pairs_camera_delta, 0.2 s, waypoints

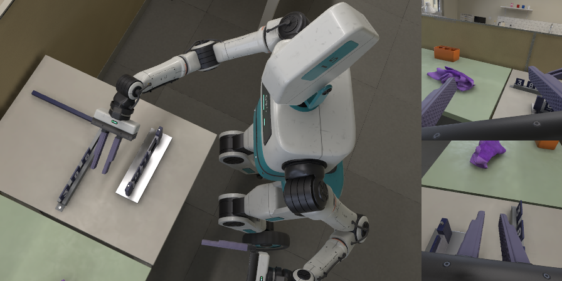R -330 79 1501, -38 90 22, -92 -40 5, 26. L -22 335 1305, -99 -14 2, 14 -99 9, 128. Base. Camera 1585, 10 -35 -93

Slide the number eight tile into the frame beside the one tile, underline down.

R: position x=-3 y=-12 z=+4 rotation rx=-0.1 ry=+0.3 rz=+0.9 | L: position x=-5 y=-4 z=+1 rotation rx=-0.1 ry=+0.4 rz=+0.9 | base forward=+0 left=+0 turn_left=+0.6
